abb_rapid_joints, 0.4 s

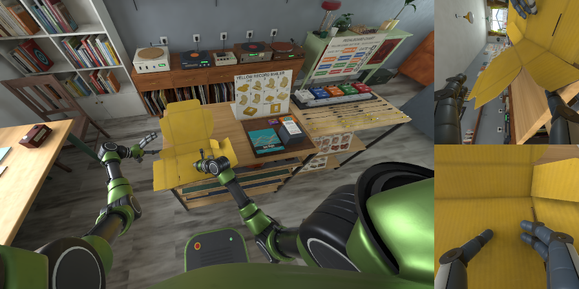R joints -25 -4 110 25 -62 89, 540 -10 23, 66 -2 -75, 9 -99 11, 44, tips 0 -31 146, 12 31 147, -12 30 147. L joints 24 28 64 47 -94 -92, 656 242 93, 34 -94 -5, -2 5 -100, 126, tips 0 75 145, 12 -74 147, -12 -74 147. Torso joints 638. Base. Head -10 54. Camera 103 -12 774, 58 -10 -81, -17 -99 0
T_ROB_R: MoveAbsJ [-24.6,-4.2,109.7,25.0,-62.2,88.8], vmax, fine, tool0;
T_ROB_R: g_MoveTo 44.4;
T_ROB_R: Set_thumb [0.0,-30.9,145.6];
T_ROB_R: Set_index [11.5,30.8,146.6];
T_ROB_R: Set_middle [-11.5,30.5,146.9];
T_ROB_L: MoveAbsJ [24.4,27.7,63.6,47.0,-94.2,-92.4], vmax, fine, tool0;
T_ROB_L: g_MoveTo 126.1;
T_ROB_L: Set_thumb [0.0,75.1,145.4];
T_ROB_L: Set_index [11.5,-74.1,146.5];
T_ROB_L: Set_middle [-11.5,-74.1,146.9];
Set_torso [637.8];
Set_base [0.0,0.0,0.0];
Set_head [-9.9,53.9];

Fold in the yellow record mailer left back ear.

T_ROB_R: MoveAbsJ [-24.8,-4.0,108.4,24.4,-62.5,88.8], vmax, fine, tool0;
T_ROB_R: g_MoveTo 51.3;
T_ROB_R: Set_thumb [0.0,-37.3,146.6];
T_ROB_R: Set_index [11.5,31.0,147.1];
T_ROB_R: Set_middle [-11.5,31.0,147.1];
T_ROB_L: MoveAbsJ [24.1,19.5,82.3,45.1,-98.1,-81.5], vmax, fine, tool0;
T_ROB_L: Set_thumb [0.0,75.3,145.2];
T_ROB_L: Set_middle [-11.5,-73.3,146.5];
